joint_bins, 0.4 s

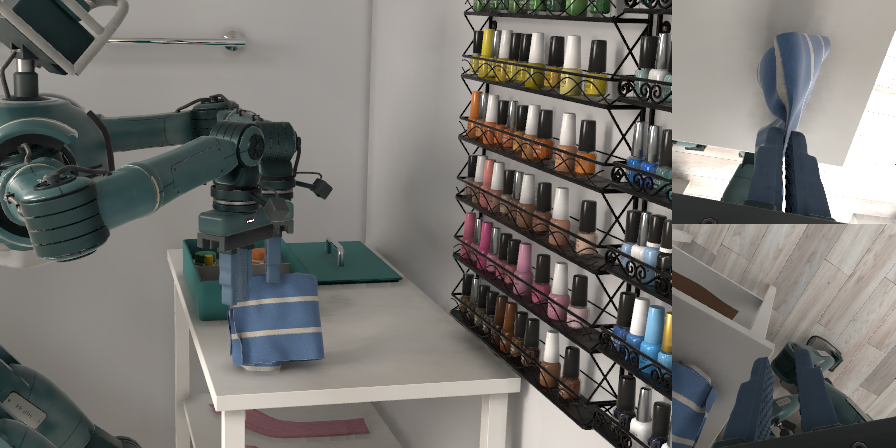R joints 106 85 -91 129 -80 100 -90, 318 -340 871, 0 0 -100, -70 -71 0, 18. L joints 97 -10 -90 74 98 -88 83, 401 -152 848, 0 -5 -100, -1 -100 5, 5. Torso joints 235. Base. Camera 129 -1768 1273, 22 95 -20, 98 -22 2

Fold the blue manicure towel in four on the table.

127 128 128 128 127 127 128 41 107 176 115 184 108 165 135 0 129 128 128 128
